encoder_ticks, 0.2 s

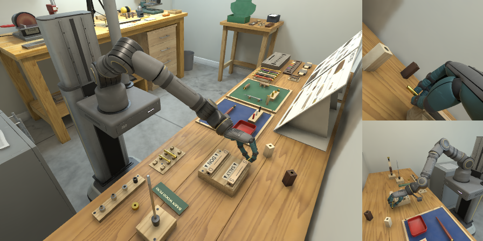R joints 17 55 39 92 36 -41 -56, 681 89 45, 50 -7 -86, 86 -6 50, 4, tips 13 31 104, 17 47 106, 3 47 105. Torso joints 506. Base. Camera 807 -415 552, -51 61 -60, 77 63 -1
2240,2669,2492,3089,2461,1577,1407,4,13,31,104,17,47,106,3,47,105,506,0,0,2048

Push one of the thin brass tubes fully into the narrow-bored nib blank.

2290,2665,2511,3112,2372,1635,1456,0,13,35,103,17,45,105,3,46,105,506,0,0,2048
